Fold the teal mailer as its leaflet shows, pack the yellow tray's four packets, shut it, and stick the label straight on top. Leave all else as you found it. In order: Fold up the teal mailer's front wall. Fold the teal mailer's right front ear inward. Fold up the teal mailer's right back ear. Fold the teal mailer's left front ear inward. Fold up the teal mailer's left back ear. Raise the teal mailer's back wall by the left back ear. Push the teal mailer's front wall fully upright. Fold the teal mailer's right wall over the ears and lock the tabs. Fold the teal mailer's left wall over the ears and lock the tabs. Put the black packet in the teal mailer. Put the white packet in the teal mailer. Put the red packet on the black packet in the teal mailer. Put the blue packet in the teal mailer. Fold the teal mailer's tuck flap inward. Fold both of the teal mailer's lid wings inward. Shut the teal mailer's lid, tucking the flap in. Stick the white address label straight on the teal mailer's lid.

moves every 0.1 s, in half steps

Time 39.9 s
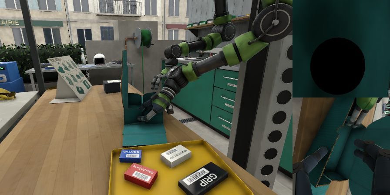C517 R513553453449559437463419454055t500462645i512534646m488534646e611481510 L491571413425565514505526404000t500502643i512487648m488488647e597484390

R518502505t500497500
R536506517i500502500m500502500 Lm500508497
R532512546t500499500 Li500512495
R515518577
R495524605
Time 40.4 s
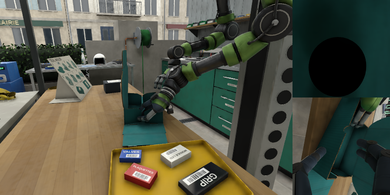C517 R517554459449559437463419454062t500460645i512539647m488539647e617479509 L491571413426565514505527404000t500502642i512487648m488488647e597484390

R484528621
R479530624497502499500
R479532624497504499500
R482534617491510501500
R488536608485516503500
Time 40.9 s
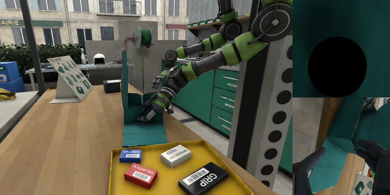C517 R514561486447556436462417458062t500459645i512539647m488539647e611481493 L491571413426566514505527404000t500502642i512487648m488488647e597484390

R492540593473524507500
R497544580465532510500
R501546568456540511500
R503546557454542510500
R505532538464532508500
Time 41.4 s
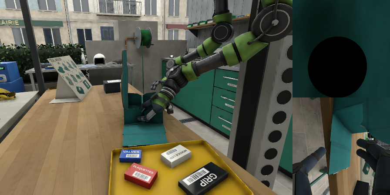C517 R513569500431537438462408488062t500460645i512539647m488539647e601483491 L491571414426565514505527404000t500502642i512487648m488488647e597484390

R502518520
R500506507494508502500
hold
hold
hold
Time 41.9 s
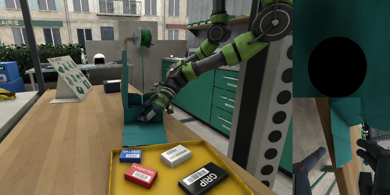C517 R513571503425530441463407499062t500459645i512539647m488539647e598483491 L491571414426565514505527404000t500502642i512487648m488488647e597484390

R462496495500498500500t500492500i500509500m500509500 Lt500492496i500517493m500513494
R428490491t500483500i500517500m500517500 Lt500485492i500522490m500518492
R429470489500496500500t500477500i500524500m500524500 Lt500484491i500523489m500519491
R454454483t500474500i500526500m500526500
R482452457t500484500i500515500m500515500
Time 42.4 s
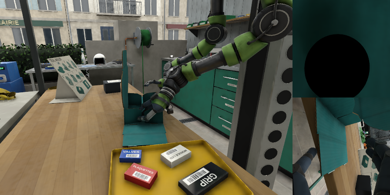C517 R504567501426530439463407498112t500435646i512564647m488564647e596484495 L491571414426566514505526404000t500501642i512488648m488489647e597484390

R493460430t500491500i500510499m500510499
R498470426503496501500t500496500
R496476445508490502500
R495478462512486504500
R496478469512486504500
